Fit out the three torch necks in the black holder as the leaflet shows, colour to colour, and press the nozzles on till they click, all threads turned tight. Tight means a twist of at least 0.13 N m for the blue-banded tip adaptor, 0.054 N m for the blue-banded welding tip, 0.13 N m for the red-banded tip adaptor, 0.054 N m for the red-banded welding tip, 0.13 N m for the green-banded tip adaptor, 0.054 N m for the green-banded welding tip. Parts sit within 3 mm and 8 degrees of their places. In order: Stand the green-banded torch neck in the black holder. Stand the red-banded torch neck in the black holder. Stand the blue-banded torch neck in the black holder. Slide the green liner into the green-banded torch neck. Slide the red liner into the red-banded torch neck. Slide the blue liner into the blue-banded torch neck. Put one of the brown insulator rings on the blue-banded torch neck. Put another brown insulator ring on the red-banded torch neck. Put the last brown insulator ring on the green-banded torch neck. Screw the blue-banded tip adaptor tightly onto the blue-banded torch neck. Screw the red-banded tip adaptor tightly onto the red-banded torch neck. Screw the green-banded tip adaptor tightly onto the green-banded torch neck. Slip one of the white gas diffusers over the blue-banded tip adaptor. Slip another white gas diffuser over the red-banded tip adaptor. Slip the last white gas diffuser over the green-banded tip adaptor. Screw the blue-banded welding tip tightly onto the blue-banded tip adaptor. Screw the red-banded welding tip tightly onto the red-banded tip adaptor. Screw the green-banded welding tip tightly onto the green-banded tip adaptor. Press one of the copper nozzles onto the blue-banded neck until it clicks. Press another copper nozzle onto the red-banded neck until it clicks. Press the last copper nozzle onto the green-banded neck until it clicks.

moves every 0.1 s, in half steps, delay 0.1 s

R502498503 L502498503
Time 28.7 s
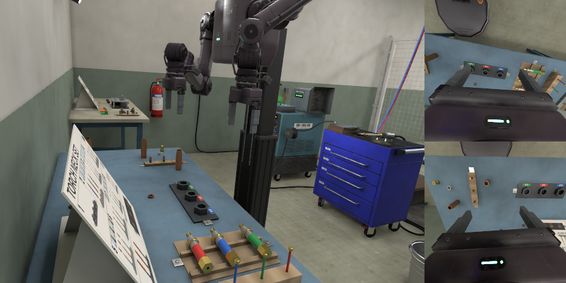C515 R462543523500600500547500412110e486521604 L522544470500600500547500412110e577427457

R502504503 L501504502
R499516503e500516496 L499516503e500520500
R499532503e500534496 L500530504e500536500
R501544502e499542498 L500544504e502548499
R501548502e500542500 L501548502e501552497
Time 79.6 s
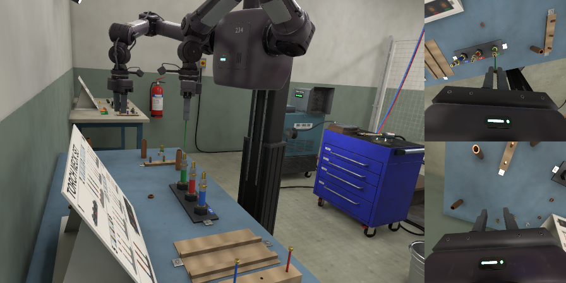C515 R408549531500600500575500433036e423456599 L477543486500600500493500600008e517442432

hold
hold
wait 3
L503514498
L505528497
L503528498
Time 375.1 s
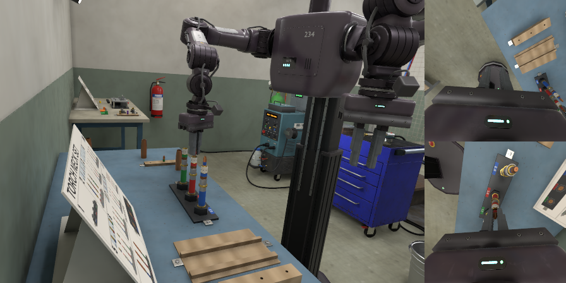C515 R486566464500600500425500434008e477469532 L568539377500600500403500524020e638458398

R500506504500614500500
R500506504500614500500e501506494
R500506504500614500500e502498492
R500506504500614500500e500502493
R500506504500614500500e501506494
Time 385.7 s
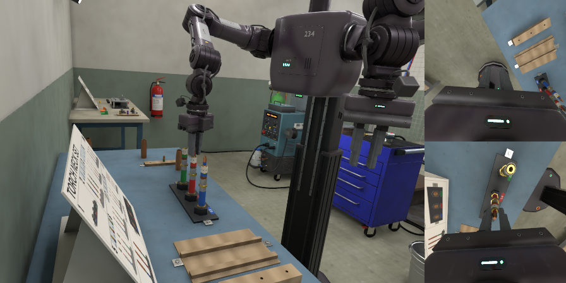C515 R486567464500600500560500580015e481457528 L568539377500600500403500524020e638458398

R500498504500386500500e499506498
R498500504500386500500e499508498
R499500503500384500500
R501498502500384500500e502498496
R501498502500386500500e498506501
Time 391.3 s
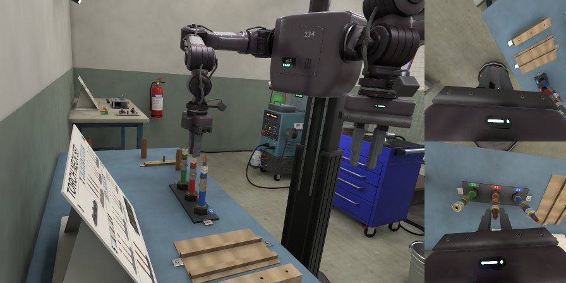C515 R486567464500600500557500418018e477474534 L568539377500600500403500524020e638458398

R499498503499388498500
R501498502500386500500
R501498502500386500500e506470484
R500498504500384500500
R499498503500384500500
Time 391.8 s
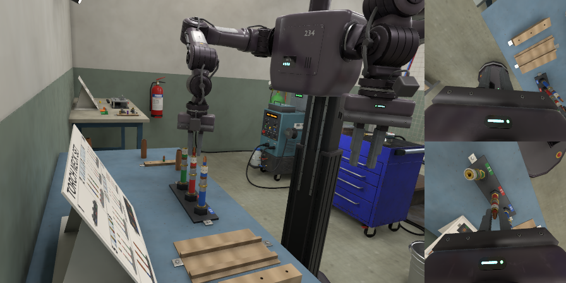C515 R486567464500600500600500504015e478467531 L568539377500600500403500524020e638458398

R501498502500386500500e509470485
R500498504500386500500
R500498504500386500500
R499498503500384500500e514468481
R499498503500384500500e509484487
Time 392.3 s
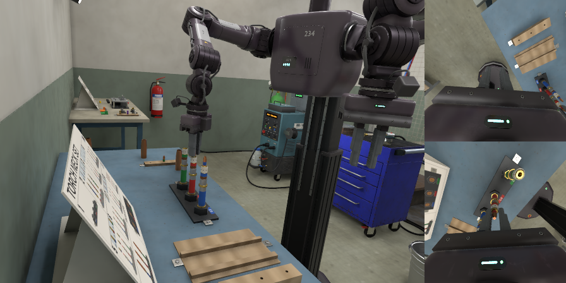C515 R486567464500600501541499591015e480459528 L568539377500600500403500524020e638458398

R502498503500386500500e502498496
R500500504499386498500e502500496
R499500503499384498500e501502497
R499498503498384501500e501506494
R502498503498386501500e503502493
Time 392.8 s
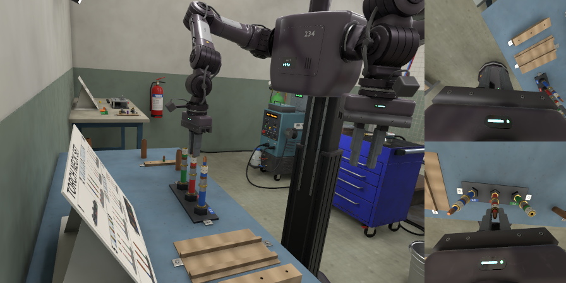C515 R486567464500600500437500577015e481456527 L568539377500600500403500524020e638458398

R502498503500386500500e501504497
R501498502500386500500e503500493
R499500503500386500500e503500493
R499498503500384500500e501502497
R500498504500384500500e501504497
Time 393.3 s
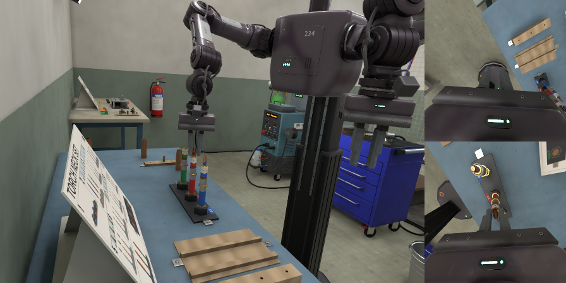C515 R486567464500600500402500478015e481455527 L568539377500600500403500524020e638458398

R502498503500384500500e501504497
R501500502500394500484e501504497
R499500503500434500500
hold
hold
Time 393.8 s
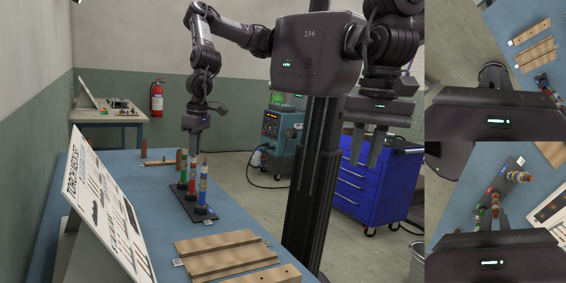C515 R486567464500600500461500408009e481456527 L568539377500600500403500524020e638458398

R502498503500508500500
R502498503500548500500
R500498504499594498500
R499498503499612498500
R500498504500614500500
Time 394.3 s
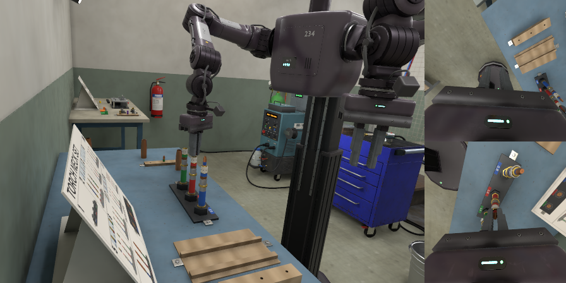C515 R486567464500600500431500428008e480459529 L568539377500600500403500524020e638458398

R502498503500614500500
R502498503500616500500
R501498502500616500500
R499498503500614500500
R500498504500614500500e500516500
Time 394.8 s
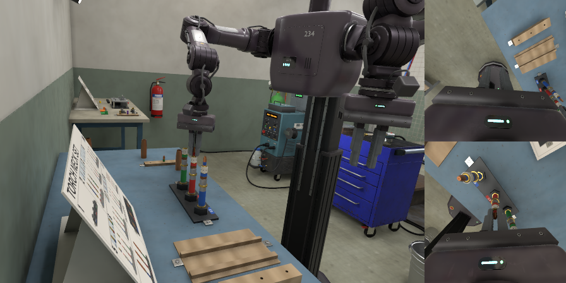C515 R486567464500600500404500529008e478468532 L568539377500600500403500524020e638458398

R500498504500616500500e500504496
R502498503500616500500e504496491 Le492500498
R502498503500614500500
R502498503500614500500e503502493 Le492498498
R500498504500616500500e504498491 Le492498498
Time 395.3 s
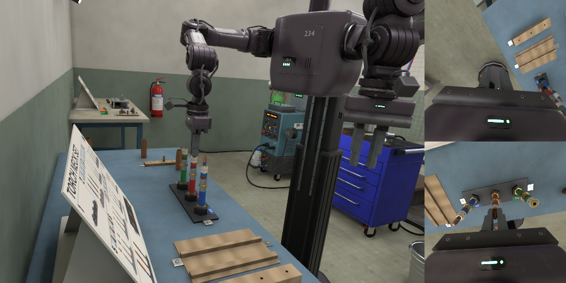C515 R486567464500600500483500599008e477470533 L568539377500600500403500524020e638458398

R499498503500614500500e503498493
R500498504500616500500e503506493 Le492498498
R500498504502616499500e502500492
R500498504502614499500e503502493
R502498503500614500500e502500492 Le492502498
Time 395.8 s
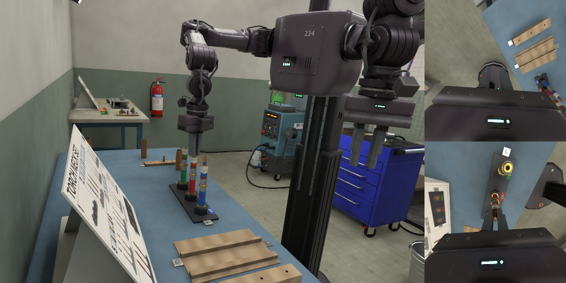C515 R486567464500600500581500559008e477470533 L568539377500600500403500524020e638458398

R502498503500616500500e503502493 Le492500498
R500498504500616500500e503502493 Le492498498
R500498504500616500500e501506494 Le492498498
R500498504500614500500e501504494 Le492498498
R502498503500606500500
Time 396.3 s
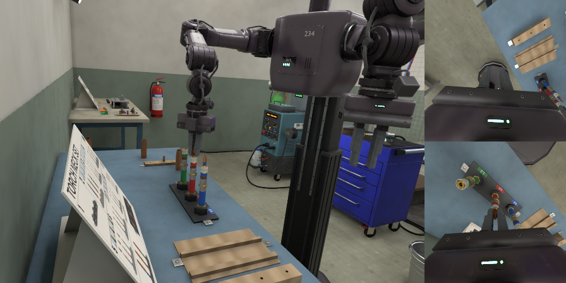C515 R486567464500600500589500454008e477470533 L568539377500600500403500524020e638458398

R502498503500566500500
hold
R499498503499504498500
hold
R502498503500500500510
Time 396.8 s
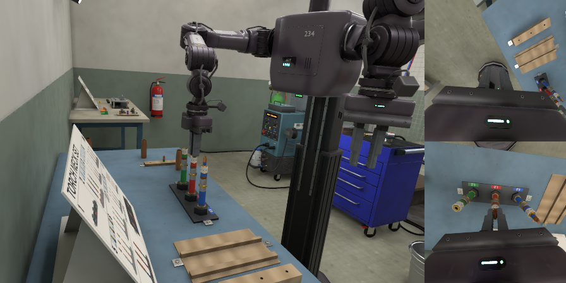C515 R486567464500600500555500416008e477472534 L568539377500600500403500524020e638458398

R502498503500500500507
hold
hold
R500498504500498500500
R499498503500468500500e504488491
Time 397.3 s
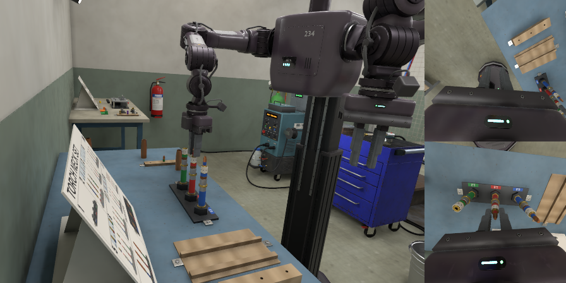C515 R486567464500600500554500416015e477472534 L568539377500600500403500524020e638458398

R499500503500422500500
R501498502500394500500
R502498503500386500500e508472483
R502498503500384500500
R499498503500386500500e510470482
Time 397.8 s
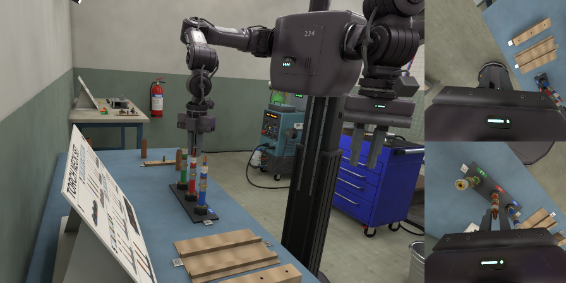C515 R486567464500600500596500474015e478467531 L568539377500600500403500524020e638458398

R499498503500386500500
R501498502500384500500
R502500503500384500500e513470483
R500500504500386500500
R499498503500386500500e506488491
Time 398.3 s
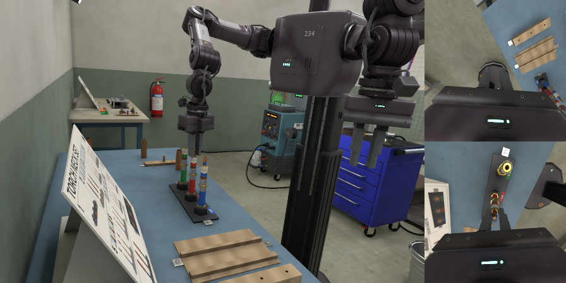C515 R486567464500600501567500575015e480458528 L568539377500600500403500524020e638458398

R501498502499384498500e501502497
R499498503499386498500e501502497
R500498504500386500500e502500496
R500498504498384501500e501504497
R501498502498384501500e501504497
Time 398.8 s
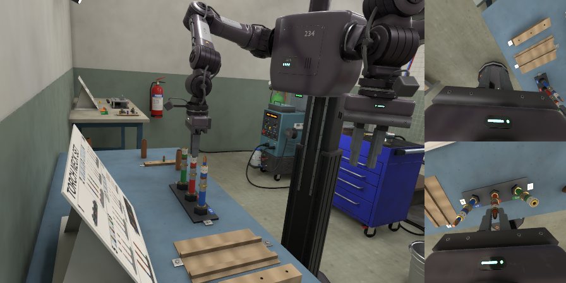C515 R486567465500600500453500588015e481456527 L568539377500600500403500524020e638458398

R501500502500386500500e503502493
R500500504500386500500e501506494
R499498503500384500500e503500493
R500498504500384500500e503500493
R501498502500386500500e501504497
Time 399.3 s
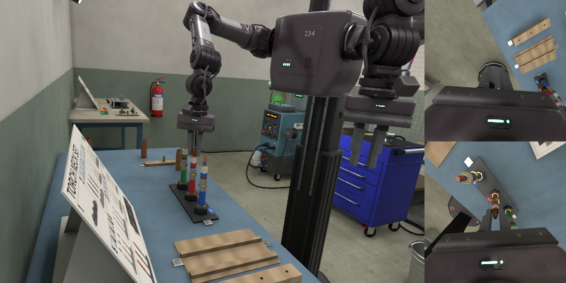C515 R486567465500600500400500509015e481456527 L568539377500600500403500524020e638458398

R501498502500386500500e501504497
R499498503500384500500e502498496
R500498504499386498484e501502497
R502500503499416498500
R500500504500462500500
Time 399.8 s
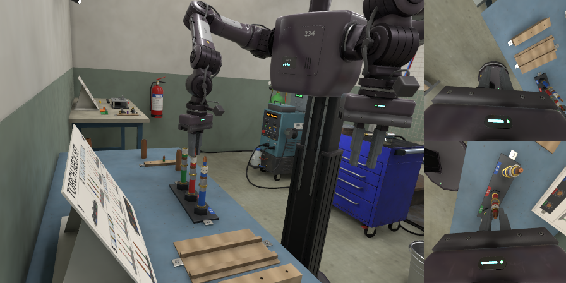C515 R486567464500600500447500415015e481456527 L568539377500600500403500524020e638458398

hold
hold
R499498503500532500500
R499498503500580500500
R500498504500608500500
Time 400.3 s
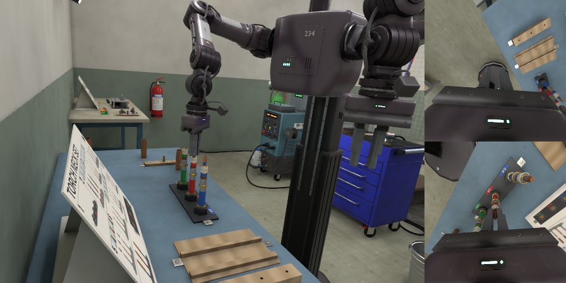C515 R486567464500600500454500411008e481456527 L568539376500600500403500524020e638458398

R500498504500614500500
R502498503500614500500
R502498503500616500500
R502498503500614500500
R501500502500614500500
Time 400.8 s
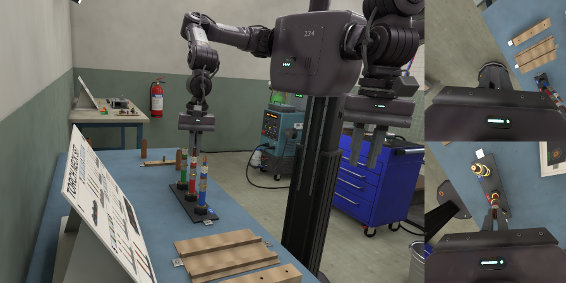C515 R486567464500600499400500499008e478465531 L568539377500600500403500524020e638458398

R499500503502616499500
R500500504500616500500e501512497
R500500504500614500500e501500494
R502500503500614500500e503498493
R502498503500616500500e501504494
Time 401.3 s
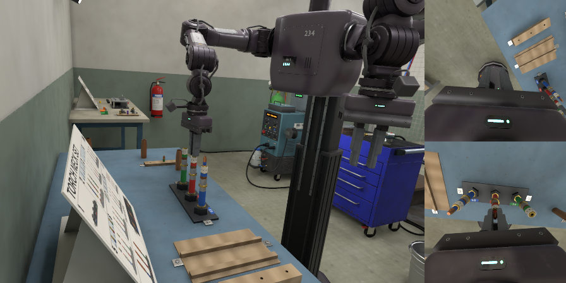C515 R486567464500600500454500589008e477470533 L568539377500600500403500524020e638458398

R502500503500614500500e502500492 Le492498498
R500500504500614500500e504500491 Le492498498
R500500504500616500500e501502494
R500500504502616499500e501506494 Le492496498
R500500504502614499500e502504492
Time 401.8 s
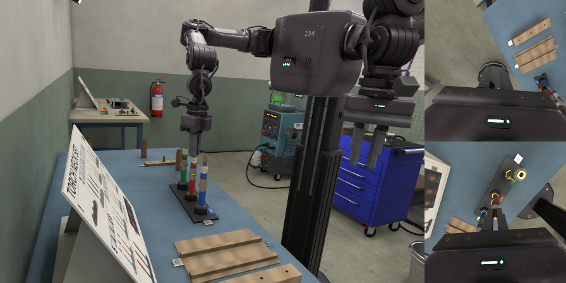C515 R486567464500600500567500574008e477470533 L568539377500600500403500524020e638458398

R502498503500614500500e501502494
R502498503500616500500e501502494
R502500503500616500500e501500494 Le492496498
R501500502500616500500e502504496 Le492498498
R502498503499616498500
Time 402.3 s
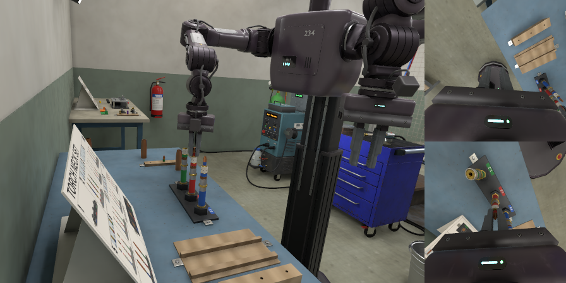C515 R486567464500600500599500484009e477470532 L568539377500600500403500524020e638457398

R501498502500616500500e500524504
R499498503500586500500
R499500503500538500500
hold
hold
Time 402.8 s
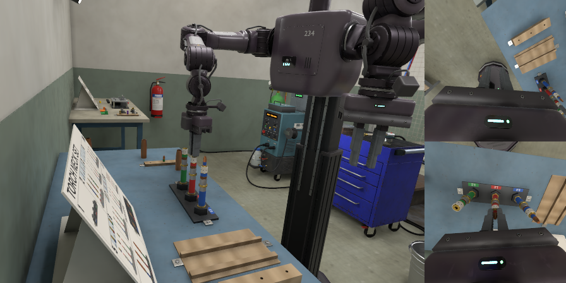C515 R486567464500600500555500417008e477474533 L568539377500600500403500524020e638457398

hold
hold
R500498504498512501500
R500498504498520501500
R500498504500514500500
hold
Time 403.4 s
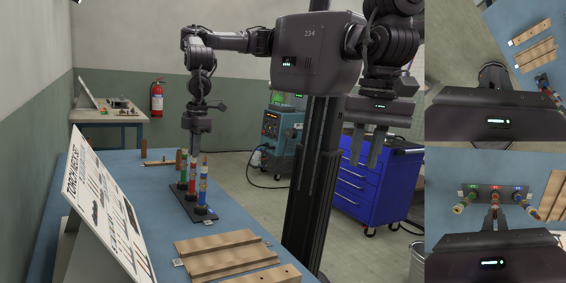C515 R486567464500600500548500412008e477475534 L568539377500600500403500524020e638457398

R501498502500502500500
hold
R499498503500500500510
R500498504500500500507
hold
hold
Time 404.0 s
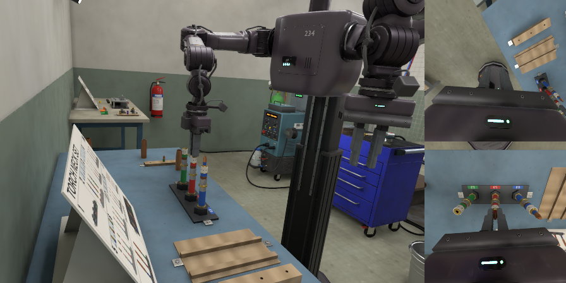C515 R486567464500600500546500411008e477475534 L568539377500600500403500524020e638457398

hold
hold
R501500502500492500500
R501500502500450500500
R501498502500406500500e504476488
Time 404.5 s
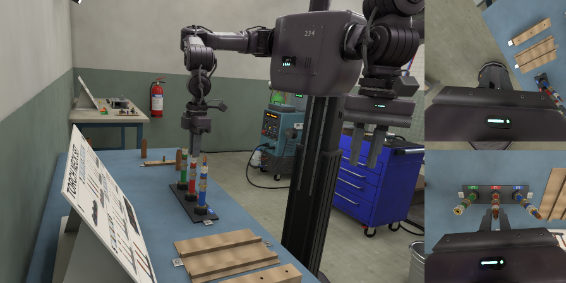C515 R486567465500600500548500412015e477475534 L568539377500600500403500524020e638457398

R499498503500388500500
R502498503500384500500
R502500503499382498500e506472487
R499498503499382498500
R499498503500384500500
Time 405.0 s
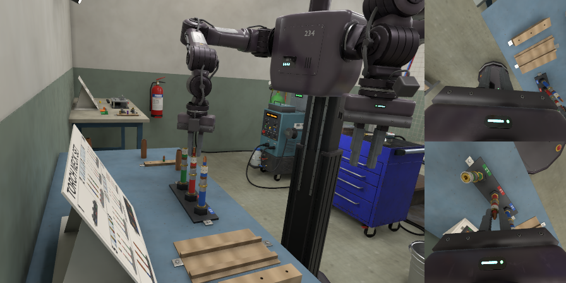C515 R486568464500600500600500496015e478468532 L568539377500600500403500524020e638458398

R501498502498384501500e510472482
R502498503500384500500
R500498504500384500500
R500500504500382500500e514468481
R499498503498382501500
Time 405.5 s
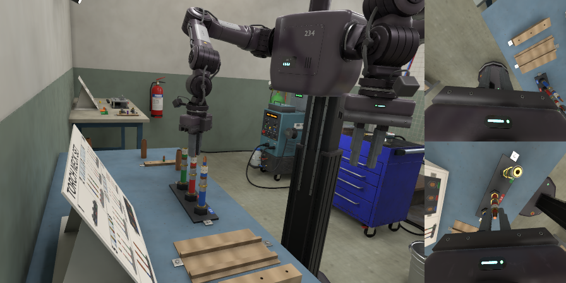C515 R486568464500600501548499588015e480460528 L568539377500600500403500524020e638457398

R499496503500384500500e508484490
R500498504500384500500e501502497
R500500504500384500500
R499500503500384500500e503500493
R501498502499384498500e499508498
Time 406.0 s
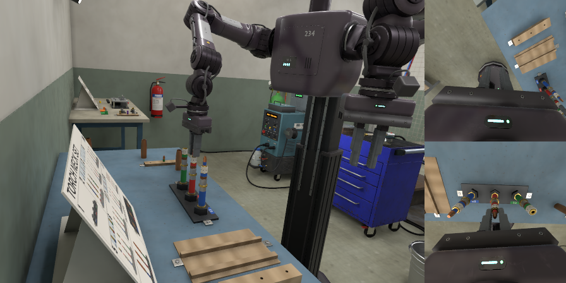C515 R486568465500600500441499581015e482454526 L568539377500600500403500524020e638457398

R502498503499384498500e501504497
R501498502500384500500e502500496
R501498502500384500500e501504497
R499498503500382500500e501504497
R500500504500382500500e501502497
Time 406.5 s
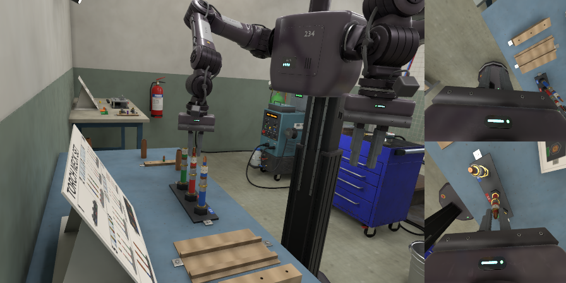C515 R486567464500600500402500483015e482455526 L568539377500600500403500524020e638458398

R502500503500384500500e501502497
R501498502500392500484e503500493
R499498503500434500500
R499498503500478500500
hold
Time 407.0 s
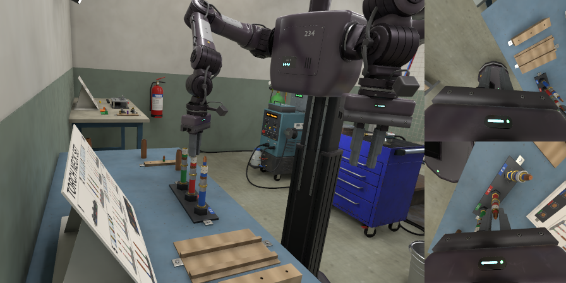C515 R486567464500600500458500409015e482454526 L568539377500600500403500524020e638457398

hold
hold
R500500504499508498500
R500500504500550500500
R500500504500594500500
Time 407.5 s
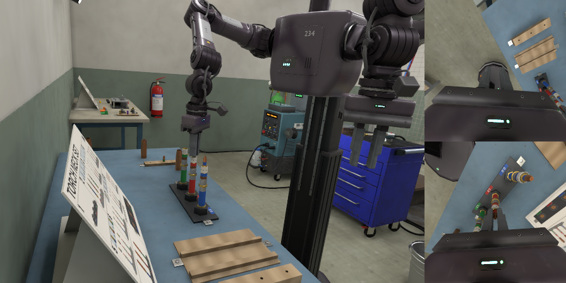C515 R486567464500600500457500410008e482454526 L568539377500600500403500524020e638457398

R500500504500612500500
R500500504500616500500
R502500503500618500500
R502500503500618500500
R502500503500618500500
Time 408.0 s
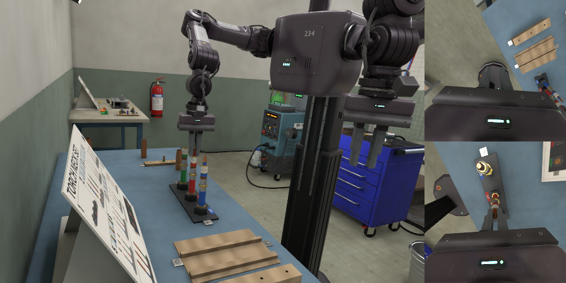C515 R486567464500600500401500489009e479463530 L568539377500600500403500524020e638457398

R502500503500616500500
R502500503500616500500e497528502
R499500503500618500500e501512497
R499500503500618500500e501506494
R499500503500618500500e503500493 Le493504497
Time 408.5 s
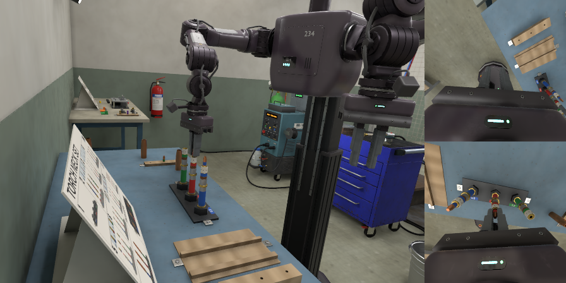C515 R486567464500600500447500585009e477470533 L568539377500600500403500524020e638457398

R500500504500618500500
R500500504501618502500e503502493
R500500504500616500500e504498491 Le492500498
R500500504500616500500e500500493
R500500504500618500500e500500493
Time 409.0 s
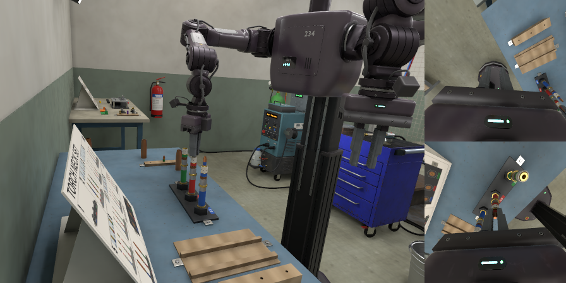C515 R486567464500600500553500585009e477470533 L568539377500600500403500524020e638458398

R502500503500618500500e500504493
R502500503500618500500e501506494
R502500503500618500500e502506496
R502500503499618498500e501500497
R502500503499616498500e501502497
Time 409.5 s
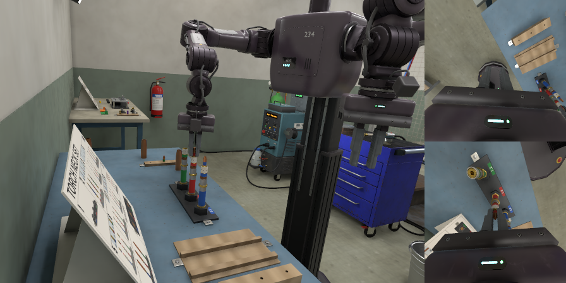C515 R486568464500600500599500488009e477471532 L568539377500600500403500524020e638459398

R502500503500616500500
R501500502500610500500
R499500503500568500500
R499500503500524500500e502502499
hold
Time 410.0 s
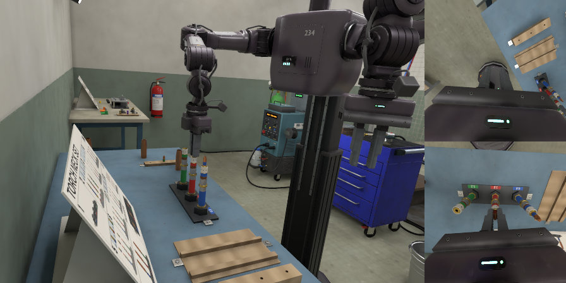C515 R486568464500600500548500412008e477474534 L568539377500600500403500524020e638458398

hold
R499498503500500500510
R499498503500500500507
hold
hold
hold
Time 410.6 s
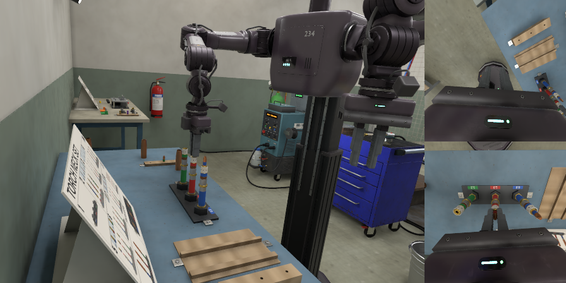C515 R486568464500600500546500411014e477474533 L568539377500600500403500524020e638459398

hold
hold
hold
R502476503
R500452504498498501508e498464501 Le492498498
R498440511498486501500e500436504
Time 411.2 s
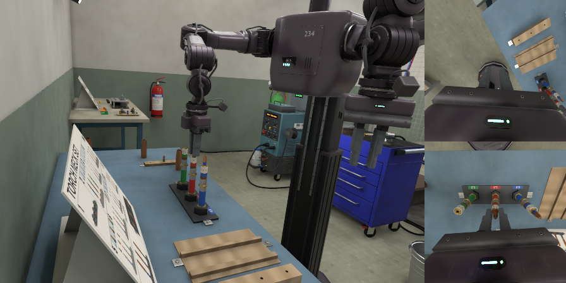C515 R486566464500600500546500411015e477473534 L568539377500600500403500524020e638459398

R492440521500472500500e498442515
R482458547500456500500e495450534
R470484576502442499500e491454558
R461510598502430499500e489474576
R454528607499422498500e487500588
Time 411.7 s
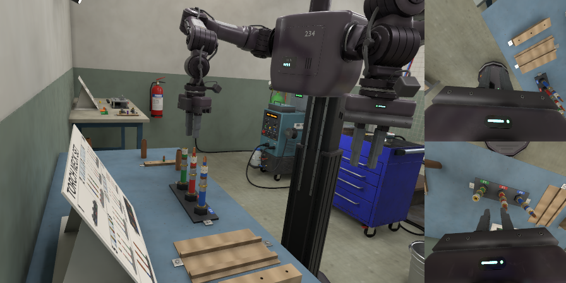C515 R482554474500600500572500431023e476458543 L569539376500600500403500524020e638459398

R455538609499418498500
R458544609500418500500
R457544608501416502500e503522583
R456544606501416502500e508532587
R457544608500416500500e514540586
